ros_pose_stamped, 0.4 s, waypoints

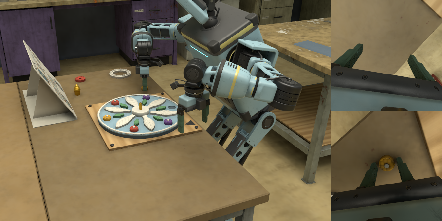R 347 -246 19, 0 -1 -100, 34 94 -1, 46. L 405 407 145, -1 0 -100, -96 -30 1, 110. Base. Camera 1001 1499 835, -36 -81 -46, -92 40 1
right_pose: {position: {x: 0.3467, y: -0.2459, z: 0.0194}, orientation: {x: 0.170, y: 0.985, z: -0.005, w: 0.002}}
right_gripper: {position: 0.0458}
left_pose: {position: {x: 0.4050, y: 0.4074, z: 0.1445}, orientation: {x: 0.805, y: -0.594, z: -0.005, w: 0.001}}
left_gripper: {position: 0.1096}
base: {forward: 0.0000, left: 0.0000, turn_left: 0.000}

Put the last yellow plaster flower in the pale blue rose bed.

right_pose: {position: {x: 0.3467, y: -0.2459, z: 0.0193}, orientation: {x: 0.173, y: 0.985, z: -0.005, w: 0.002}}
right_gripper: {position: 0.0310}
base: {forward: 0.0001, left: -0.0001, turn_left: 0.000}
